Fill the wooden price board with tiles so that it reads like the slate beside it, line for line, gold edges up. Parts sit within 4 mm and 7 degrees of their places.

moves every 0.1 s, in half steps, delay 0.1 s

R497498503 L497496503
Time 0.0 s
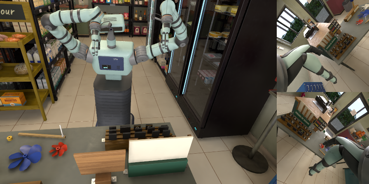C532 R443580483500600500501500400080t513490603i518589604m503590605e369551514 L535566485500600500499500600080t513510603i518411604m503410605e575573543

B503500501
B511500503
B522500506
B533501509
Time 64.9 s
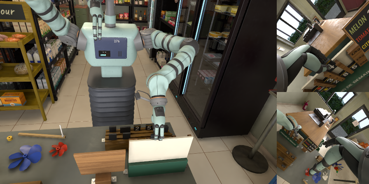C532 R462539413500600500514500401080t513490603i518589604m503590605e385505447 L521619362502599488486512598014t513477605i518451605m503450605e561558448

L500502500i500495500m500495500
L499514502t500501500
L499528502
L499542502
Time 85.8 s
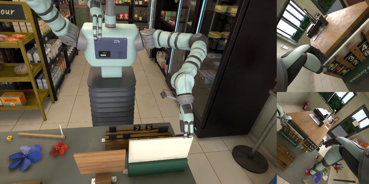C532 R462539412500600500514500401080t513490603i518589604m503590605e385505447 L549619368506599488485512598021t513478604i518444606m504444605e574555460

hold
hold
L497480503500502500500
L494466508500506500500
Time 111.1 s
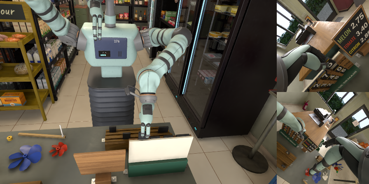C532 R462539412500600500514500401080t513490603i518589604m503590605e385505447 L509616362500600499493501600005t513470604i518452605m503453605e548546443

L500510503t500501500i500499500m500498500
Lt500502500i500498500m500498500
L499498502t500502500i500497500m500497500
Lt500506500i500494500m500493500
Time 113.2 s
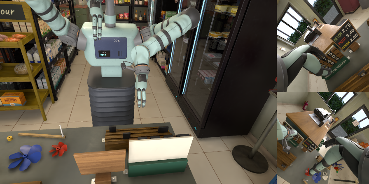C532 R462539412500600500514500401080t513490603i518589604m503590605e385505447 L504601393502599489486511598048t513491604i518430605m503430605e557526457

hold
hold
hold
hold
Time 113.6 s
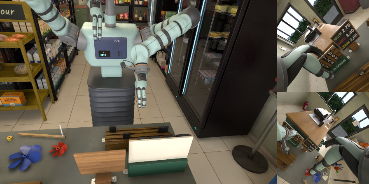C532 R462539412500600500514500401080t513490603i518589604m503590605e385505447 L504601394502599489486511598069t513501604i518420605m503420605e557526457

hold
hold
hold
hold
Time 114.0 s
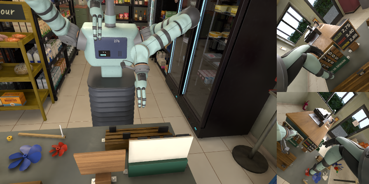C532 R462539412500600500514500401080t513490603i518589604m503590605e385505447 L504601394502599489486511598069t512502604i518420605m503420605e557526457

hold
hold
hold
hold
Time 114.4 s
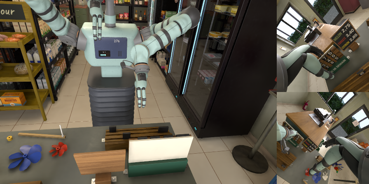C532 R462539412500600500514500401080t513490603i518589604m503590605e385505447 L504601394502599489486511598069t512502604i518420605m503420605e557526457

done
